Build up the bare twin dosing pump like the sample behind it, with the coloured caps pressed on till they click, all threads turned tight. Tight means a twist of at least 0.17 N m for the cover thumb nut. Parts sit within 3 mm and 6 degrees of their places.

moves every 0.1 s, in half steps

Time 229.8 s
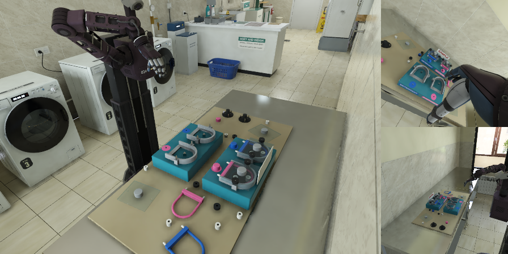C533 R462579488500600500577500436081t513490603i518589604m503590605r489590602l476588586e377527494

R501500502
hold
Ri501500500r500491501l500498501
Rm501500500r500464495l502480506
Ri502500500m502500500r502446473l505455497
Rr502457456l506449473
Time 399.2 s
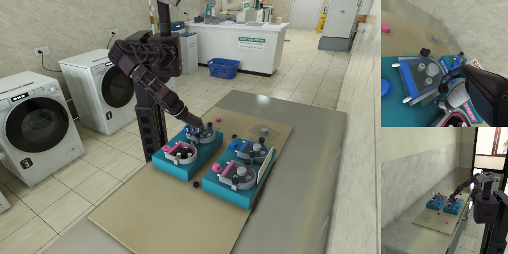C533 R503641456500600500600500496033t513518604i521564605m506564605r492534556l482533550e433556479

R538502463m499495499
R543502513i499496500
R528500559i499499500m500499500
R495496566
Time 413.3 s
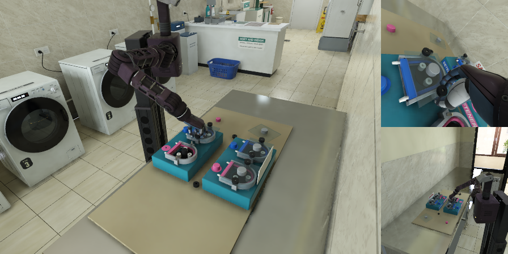C533 R504643458499600500600501504027t513519605i520559605m505559605r492534555l482533550e430565478

R505498503500410500500t500506500i500496500m501495500
R503498503500400500500t500506500i500496500m500495500
R503498503500422500500t500501499i500496500m500494499
R503500503500462500500i500495500m500499499
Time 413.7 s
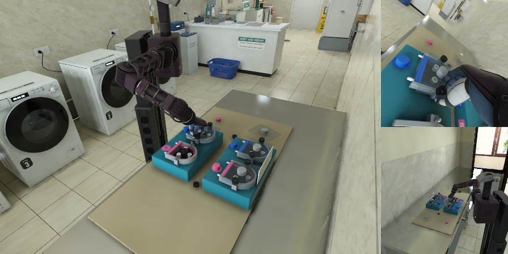C533 R505643458500600500578500562020t513522605i520555605m505554605r492534555l482533550e436575474

Rt500505499i500499500m500499500
Rt500518495i499495498m500495498r500500499l500500499
R499498502500522500500t502526491i498492497m499490496r500500497l500500498
R501500502500552500500i498491497m499489495
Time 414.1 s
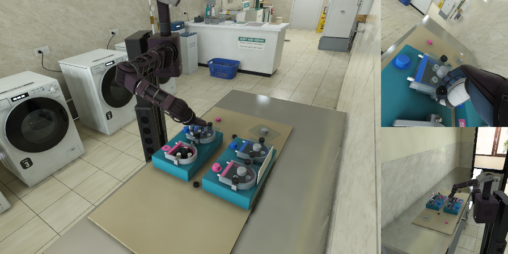C533 R505643458500600501583500556017t512525604i520554605m505554605r492534553l482533548e436575474

R501498504500574500500t503524491i498490497l500500498
R501498502498580501500t505522493i499491497m500490496r500500498l500500498
R502498501498578501500t508524492i499490497m500489496r500500498
R502498499498572501500t511526490i498490496m500486494r500500498l500500498
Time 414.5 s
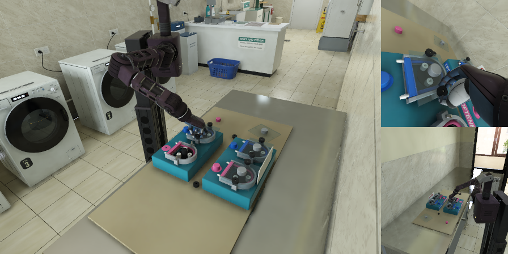C533 R505643458499600500599501512015t506526604i521552605m505555605r492534551l482533546e429567478

R501498498500564500500t513529487i497489495m499484492r500500498
R502498499500548500500t515528488i497489496m499483492r500500498l500501498e540432502
R502498499500536500500t516528487e534454501
R501498502500530500500t517529487r499501498
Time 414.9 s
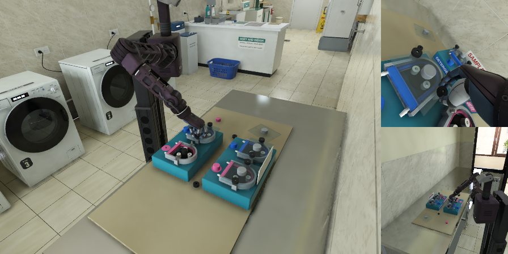C533 R505643458499600500598501478014t504526604i520552604m506555605r492533549l482534544e436554478

R501498502502530499500
R500498500500530500500t520529487l500501499
R500498500500526500500
R502498499t522529486i497489495m498482491r500501499
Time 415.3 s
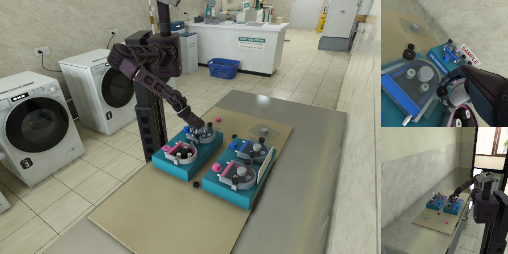C533 R505643458500600501592501460014t504527603i520552604m507555605r491534548l482535543e431559479

hold
hold
R499498498498502501500
Rt494520490i499492497m498486494r500501500
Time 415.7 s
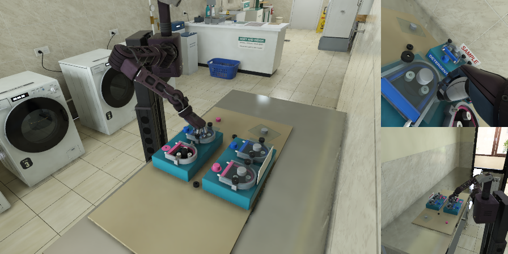C533 R506643458500600501591501459000t526548595i518548602m506550604r492535547l482535543e431560478

Rt491506498i500492498m499488495
R490496501
Ri500491497m499487494
Rt494504499i499492497m499487494
Rt492495503i500498499m499494497r500500501l501499502
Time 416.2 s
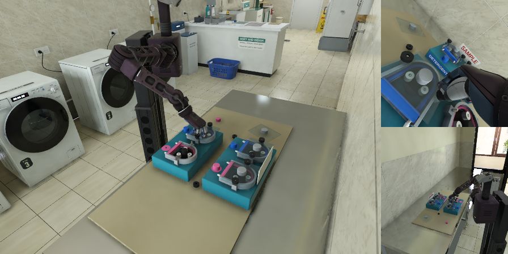C533 R506643458500600500591500459000t525548596i519548603m505550605r492536547l482535543e431560478

Rt492479507i501507501m500504499r500499503l501497503
Rt491471508i502512502m500509500r500499505l501498506
Rt491472507m500509500r500499504
Rt489470507l500500503
